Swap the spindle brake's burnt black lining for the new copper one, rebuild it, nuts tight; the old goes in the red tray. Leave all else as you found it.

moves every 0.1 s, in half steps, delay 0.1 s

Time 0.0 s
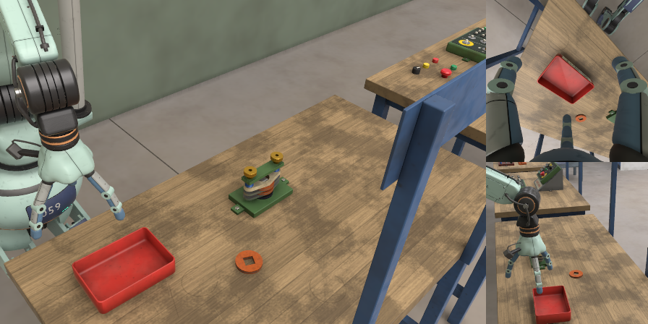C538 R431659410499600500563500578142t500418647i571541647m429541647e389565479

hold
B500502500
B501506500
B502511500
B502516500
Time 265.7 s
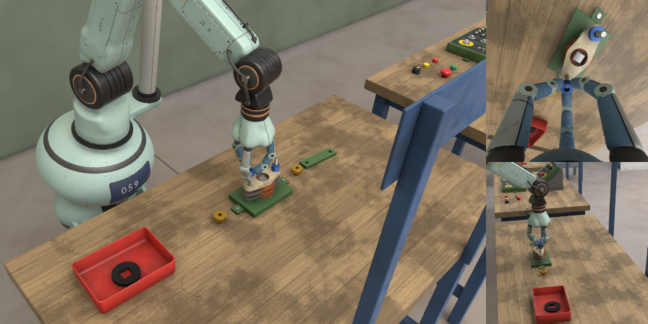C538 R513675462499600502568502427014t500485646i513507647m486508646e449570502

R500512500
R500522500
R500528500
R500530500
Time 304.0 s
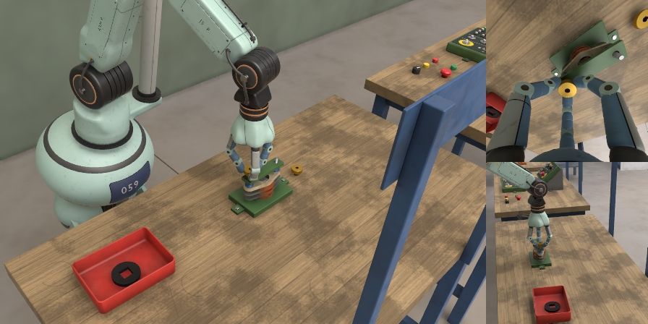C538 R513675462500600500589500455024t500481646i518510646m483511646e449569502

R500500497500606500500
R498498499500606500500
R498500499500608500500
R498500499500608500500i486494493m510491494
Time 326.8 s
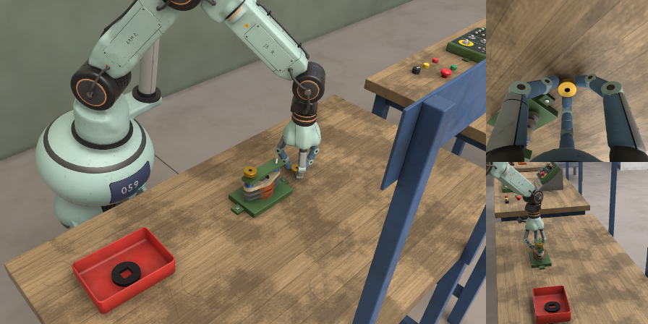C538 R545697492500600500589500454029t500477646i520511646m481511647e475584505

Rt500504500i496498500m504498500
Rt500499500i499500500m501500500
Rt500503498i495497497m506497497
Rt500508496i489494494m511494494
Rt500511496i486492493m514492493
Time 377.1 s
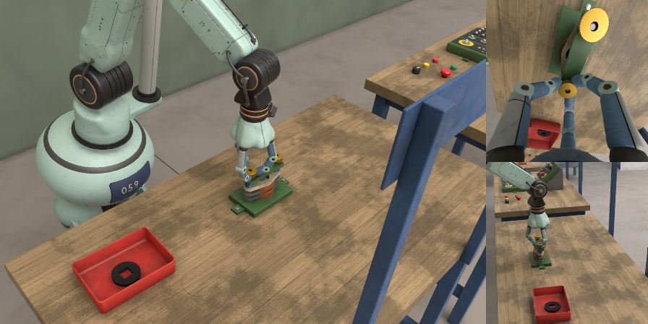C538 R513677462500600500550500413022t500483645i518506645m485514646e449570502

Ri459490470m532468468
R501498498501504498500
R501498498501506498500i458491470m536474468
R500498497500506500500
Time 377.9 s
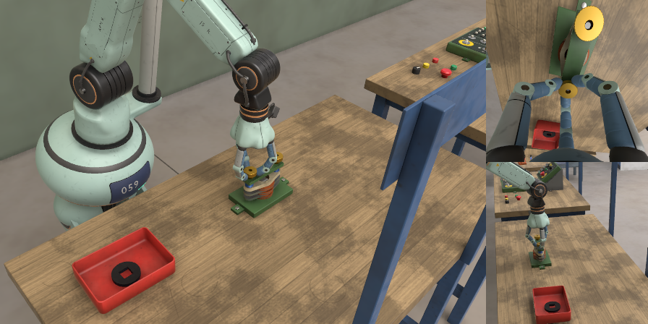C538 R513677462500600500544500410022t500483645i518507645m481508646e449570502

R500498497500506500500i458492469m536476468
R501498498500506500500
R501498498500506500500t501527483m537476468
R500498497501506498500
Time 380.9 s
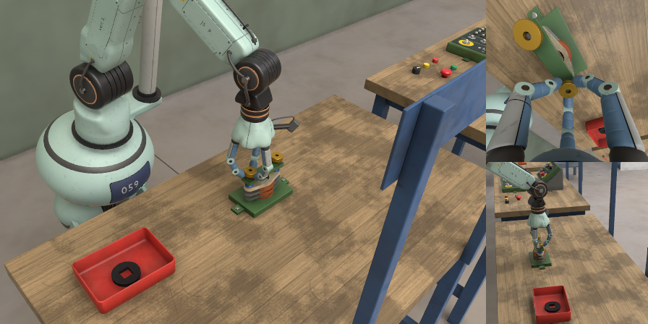C538 R513676462500600500465500406022t500483645i517510645m484512646e449570502

R500498497500532500500t501525485m537472464
R500500500500492500500t501525485m536472466
hold
Rt501525485i459489469
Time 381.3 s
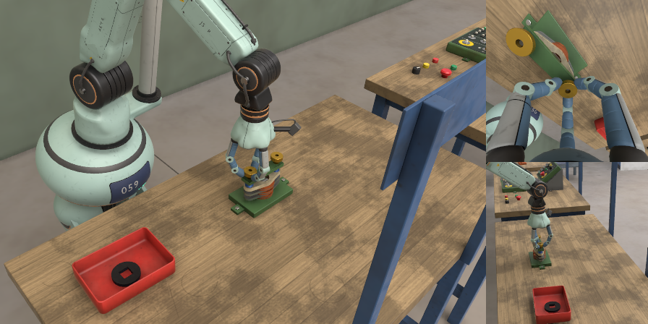C538 R513676462500600500458501409023t500483645i515514645m482511646e449570502

Rt501526484i463484470m539474463
Rt500530480i496475491m537482469
R498502496502500501500t500527482i503482500m528499482
Rt500525484i501482499
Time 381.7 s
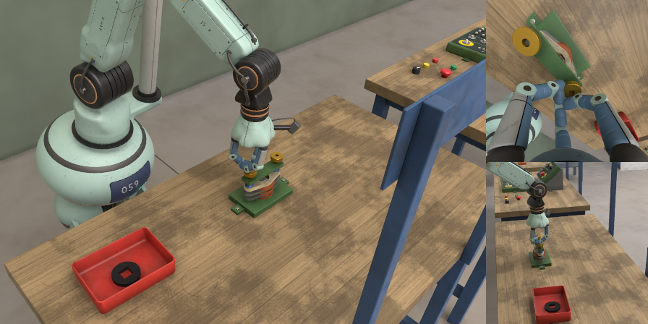C538 R513677464500600501458501409011t500489643i486508629m492490637e449570502

Rt500526483i497483494m529498480
Rt500529482i493481491m532496476
Rt500529482i492481490m533495475
Rt500530480i490482489m533494474
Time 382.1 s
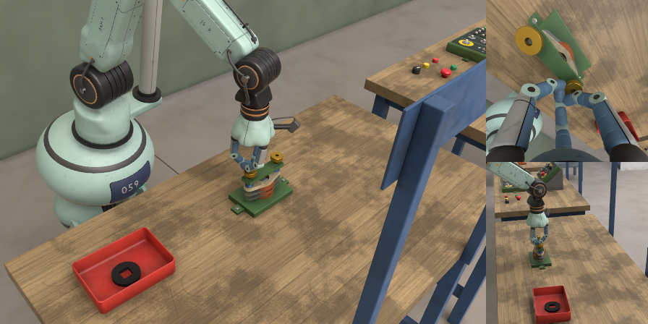C538 R513676464500600502458501409009t500491644i487507632m493490640e449569502

Rt500522486i497487495m526498481
Rt500501497i516500507m507511497
Rt500481502i535512513m485523505
Rt500477502i540515514m479527506
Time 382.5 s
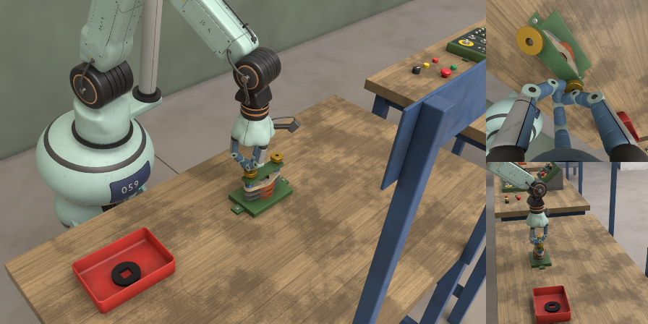C538 R513676464500600502458501409010t500490644i488504632m490488640e449569502

Ri544519514
Rt500491501i549521516
Rt500498500i553525516m497506501
Ri559528516
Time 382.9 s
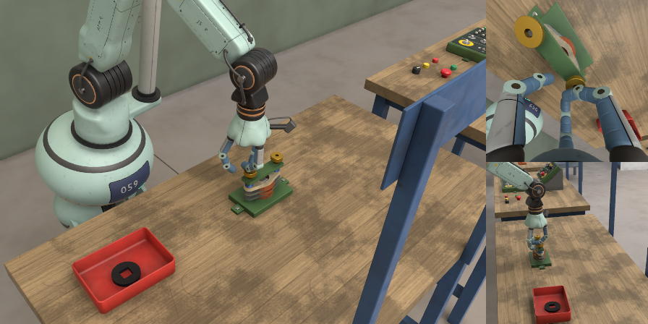C538 R511677465499600502458501409030t500469647i496503631m471514646e448569503

Ri565530514
Ri567531513m501501500
R518504481i569531513m501500500
Ri569530512
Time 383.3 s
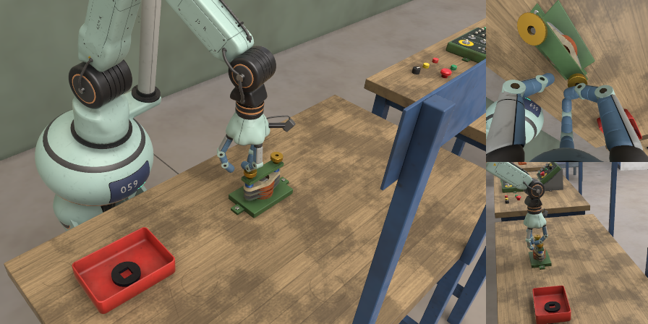C538 R510676465499600502458501409029t500469647i499504633m472516646e448569503

Ri569529512m501499500
Ri569528512
Ri569527511
hold
R505504494502500501500i570526511
hold
Ri566525509
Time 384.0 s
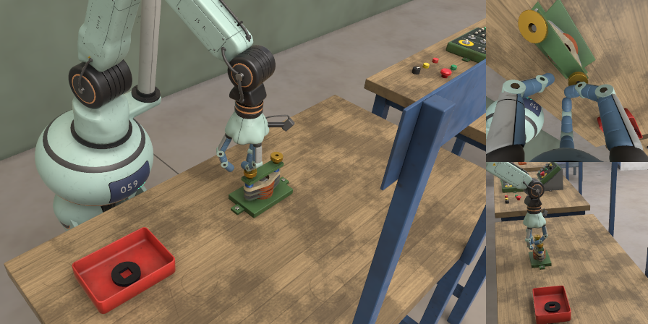C538 R509676466498600502458501409030t500469647i504504636m473515646e447569504

Ri564524508
hold
Rt500497500i566525506m498502500
hold
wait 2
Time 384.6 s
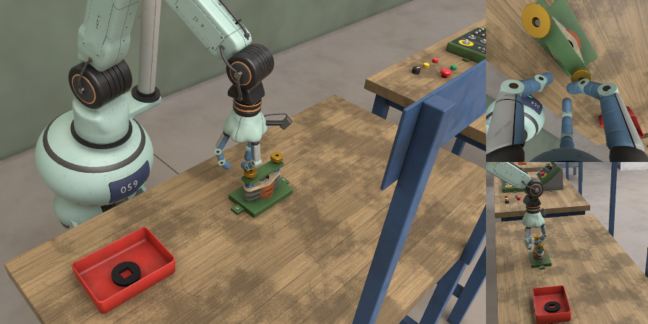C538 R508675467497600503458501409035t500466647i508505637m471517646e447568504

hold
hold
hold
R520510486
hold
hold
hold
hold
hold
hold
hold
hold
hold
Ri566524506
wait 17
Ri566523506
hold
hold
hold
hold
hold
hold
hold
hold
hold
hold
hold
hold
hold
hold
hold
Ri567523506
hold
hold
R524510481497500495500t500505500i527511512m504497500
R525508479495502493500i518509510
R519506487t500505500i517509510
R507502498t500505500m504498500
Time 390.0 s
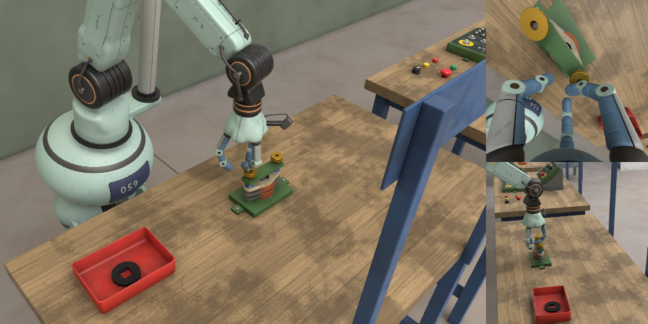C538 R509676466499600501458501409028t500469647i502503635m473515646e447568504

R499498507t500503499i520508511m503498499
R495500512t500502500i524510511m503499500
R492500512i526510511
R492500512i527510510
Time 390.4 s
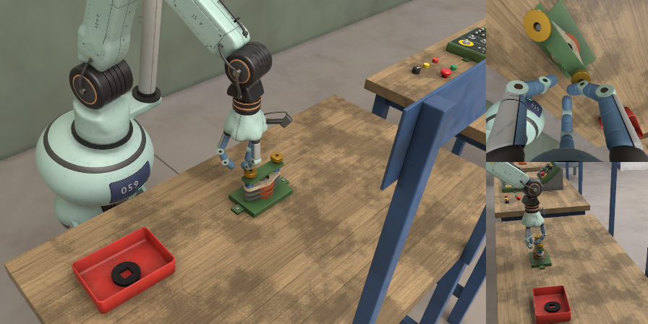C538 R509675467500600501457501410026t500474646i506507639m477513646e445567505

R492500512i527510509
R494500510i527509507
R494496508i525508506
R498492506i523507505
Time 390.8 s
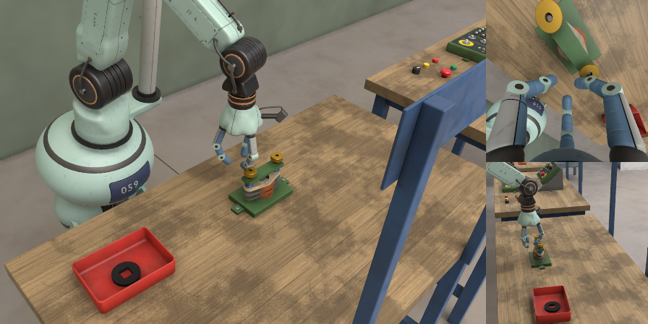C538 R506674470500600500457500410034t500474647i519513645m478513646e442566507

R502486501i521506504
R504482498
R503490497i512504501
R500496500i491497498
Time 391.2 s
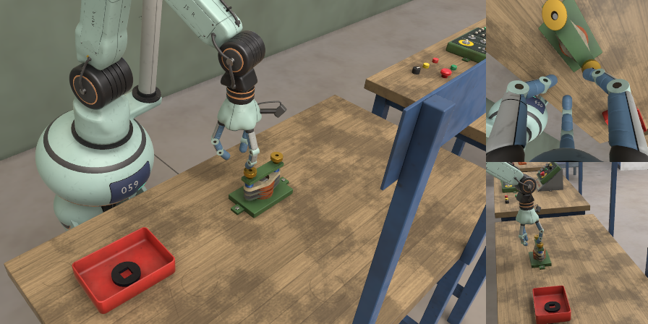C538 R506671471500600501457501410047t500474647i538518650m478513646e440565509

Ri484495497
Ri484495497
R500498500t500493500i497500498m493504500
R500486500t500481500i512508499m483509500
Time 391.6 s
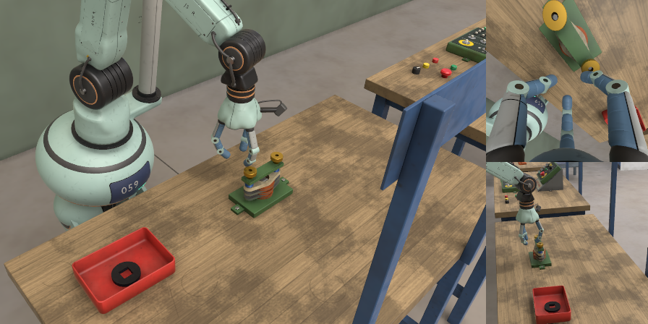C538 R506670471500600501457501410040t500474647i528515648m478513646e439565509

R498472499t500479500i516510499m482510500
R494462498
R491458495m493504500
R485458490i502501500
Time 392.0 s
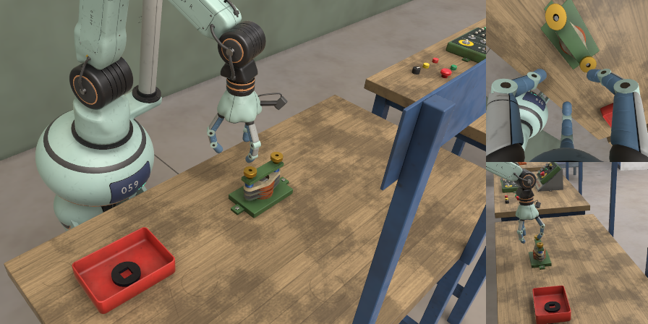C538 R505665471500600501457501410075t500454647i539523647m461522647e437565510

R476462485
R470470483
R470472480
R468474479
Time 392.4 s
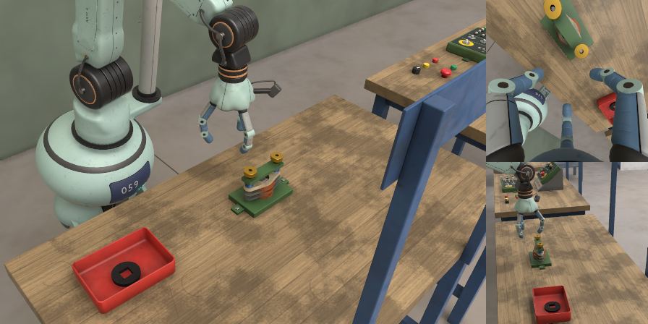C538 R500657468500600501457501410080t500452647i541524646m459524647e432563513

R466474479
R466476479
R467476480
R472480484
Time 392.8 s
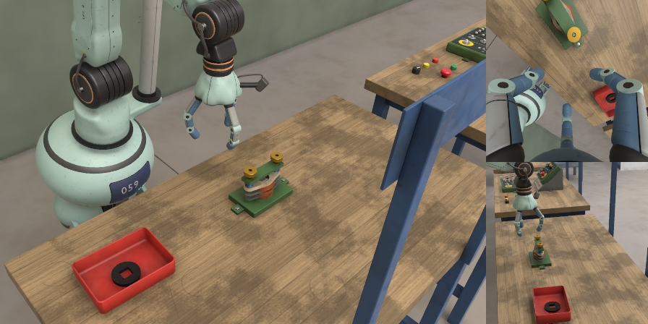C538 R493651463501600501457501410080t500452647i541524646m459524647e429562516

R479486488
R488492492
hold
hold
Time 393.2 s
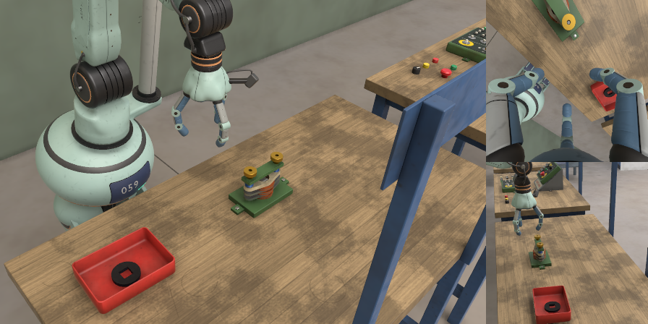C538 R488648460500600501457501410080t500452647i541524646m459524647e427562517

hold
hold
hold
hold
